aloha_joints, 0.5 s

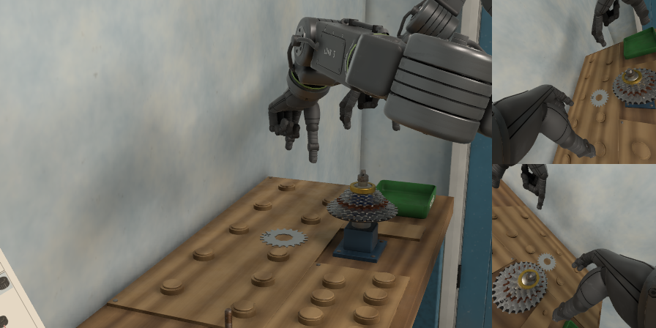R joints 137 32 -114 131 83 -66 94, 413 -51 220, 0 0 -100, 99 11 0, 75, tips 13 -5 104, 20 81 105, 5 84 105, -8 34 55, -18 33 50. L joints 121 58 -108 116 101 -55 12, 480 156 218, 0 0 -100, -70 72 0, 52, tips 13 5 104, 12 -81 106, 5 -37 63, -8 -34 55, -18 -32 51. Torso joints 689. Base. Camera 155 1147 498, 37 -88 -28, -92 -39 -1
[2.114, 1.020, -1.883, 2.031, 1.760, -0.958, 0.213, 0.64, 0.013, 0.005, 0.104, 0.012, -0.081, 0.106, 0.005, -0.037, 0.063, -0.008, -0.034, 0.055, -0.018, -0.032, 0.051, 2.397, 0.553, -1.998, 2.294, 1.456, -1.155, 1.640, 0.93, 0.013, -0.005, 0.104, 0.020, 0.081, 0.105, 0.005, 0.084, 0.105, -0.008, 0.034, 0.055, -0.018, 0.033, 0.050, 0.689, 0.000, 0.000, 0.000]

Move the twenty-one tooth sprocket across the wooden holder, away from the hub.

[1.921, 0.792, -1.869, 1.828, 1.790, -0.821, 0.004, 0.34, 0.013, -0.011, 0.090, 0.013, -0.067, 0.092, 0.005, -0.037, 0.063, -0.009, -0.034, 0.055, -0.017, -0.032, 0.050, 2.398, 0.557, -1.999, 2.298, 1.456, -1.156, 1.640, 0.62, 0.013, 0.009, 0.104, 0.020, 0.071, 0.105, 0.005, 0.071, 0.105, -0.008, 0.034, 0.055, -0.017, 0.033, 0.051, 0.689, 0.000, 0.000, 0.000]
